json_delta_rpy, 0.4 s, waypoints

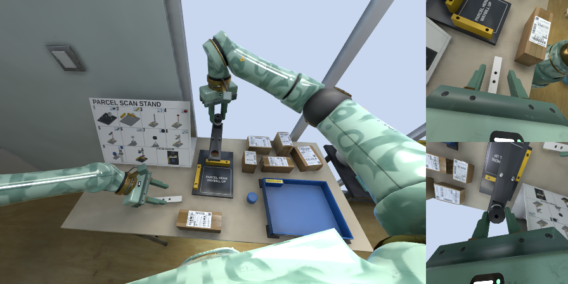R 528 -113 256, -1 1 -100, -23 97 1, 33. L 362 125 67, -8 -64 -77, -99 13 0, 49. Base. Head -12 49. Camera 135 -15 592, 64 -13 -76, -20 -98 0

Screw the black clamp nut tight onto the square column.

{"right": {"position": {"x": -1.5, "y": 0.4, "z": -1.5}, "rotation": {"roll": -0.5, "pitch": 0.1, "yaw": -0.7}, "grip": 0.39}, "left": {"position": {"x": -0.2, "y": 0.0, "z": 0.0}}}
